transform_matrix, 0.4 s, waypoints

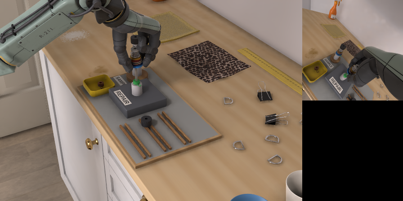R 548 21 1025, 0 3 -100, 85 53 2, 25, tips 19 35 148, 30 80 150, 8 78 149, -14 51 67. Camera 369 -949 1582, 18 81 -56, 97 -23 -2
matrix: -0.528 0.849 0.005 0.548 0.849 0.528 0.031 0.021 0.024 0.021 -1.000 1.025; gripper: 0.025; thumb: 0.019 0.035 0.148; index: 0.030 0.080 0.150; middle: 0.008 0.078 0.149; ring: -0.014 0.051 0.067

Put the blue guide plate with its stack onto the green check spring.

matrix: -0.528 0.849 0.007 0.549 0.849 0.527 0.031 0.021 0.023 0.022 -0.999 1.021; gripper: 0.010; thumb: 0.021 0.043 0.146; index: 0.030 0.074 0.149; middle: 0.008 0.076 0.148
